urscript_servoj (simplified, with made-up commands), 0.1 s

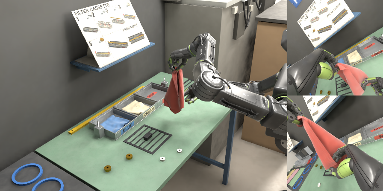R joints 41 29 -51 116 21 -41 112, 502 56 171, 15 96 -24, 99 -15 0, 24, tips 15 27 125, 24 66 125, 6 67 125, -10 40 66, -21 39 60. L joints 118 29 -87 97 68 -84 69, 553 74 346, 25 0 -97, -97 0 -25, 0, tips 16 -43 122, 24 -57 124, 5 -56 124, -10 -43 56, -22 -42 51. Torso joints 365. Base. Camera -1 1255 915, 47 -74 -48, -86 -51 -5
right: servoj([0.7181, 0.5018, -0.8963, 2.0301, 0.3630, -0.7145, 1.9593])
right: rq_move(190)
right: set_thumb([0.015, 0.027, 0.125])
right: set_index([0.024, 0.066, 0.125])
right: set_middle([0.006, 0.067, 0.125])
right: set_ring([-0.010, 0.040, 0.066])
right: set_little([-0.021, 0.039, 0.060])
left: servoj([2.0549, 0.4975, -1.5234, 1.6928, 1.1843, -1.4667, 1.2042])
left: rq_move(255)
left: set_thumb([0.016, -0.043, 0.122])
left: set_index([0.024, -0.057, 0.124])
left: set_middle([0.005, -0.056, 0.124])
left: set_ring([-0.010, -0.043, 0.056])
left: set_little([-0.022, -0.042, 0.051])
set_torso([0.365])
set_base([0.000, 0.000, 0.0000])

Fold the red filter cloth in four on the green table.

right: servoj([0.7194, 0.5010, -0.8957, 2.0293, 0.3631, -0.7154, 1.9592])
right: set_thumb([0.015, 0.028, 0.124])
right: set_index([0.024, 0.066, 0.126])
right: set_middle([0.006, 0.066, 0.126])
left: set_thumb([0.018, -0.064, 0.112])
left: set_index([0.022, -0.046, 0.120])
left: set_middle([0.005, -0.045, 0.119])
left: set_ring([-0.011, -0.042, 0.056])
left: set_little([-0.021, -0.042, 0.051])
